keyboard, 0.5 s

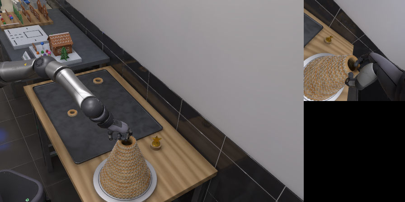R -58 778 776, 1 100 0, 99 -1 17, 12, tips 14 22 91, 14 57 91, 6 36 62, -9 34 55. Base. Camera 1022, 5 60 80, 100 -9 0

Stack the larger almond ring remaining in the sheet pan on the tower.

> a28 r4 w96 q7 x1
